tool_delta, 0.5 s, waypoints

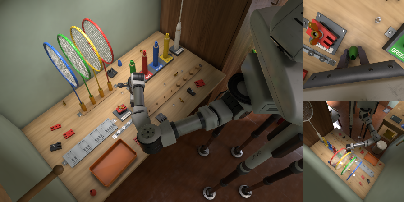R -106 1076 647, -18 98 0, -2 0 100, 28. Base. Camera 1092, 0 85 52, 100 0 0

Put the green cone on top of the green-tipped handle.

R527550318500500500496 B500500500
